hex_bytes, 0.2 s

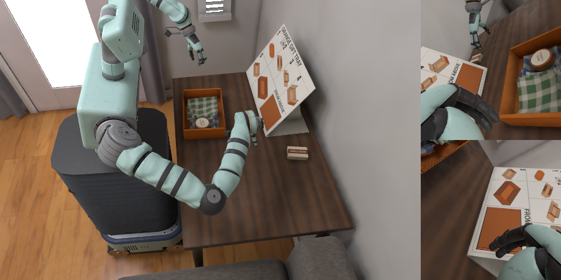R 176 957 756, 31 95 -7, 25 -1 97, 76, tips 13 -5 104, 18 83 105, 3 84 106. L -69 885 1119, 0 100 0, -73 0 68, 32, tips 12 -17 105, 18 -62 106, 3 -61 106. Base. Camera 1063, -1 79 61, 100 1 0

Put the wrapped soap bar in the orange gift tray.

69E7F88CE7C07887770FD8008008008008008008008008008008008008008008009AB800800800800800800800800800800800800
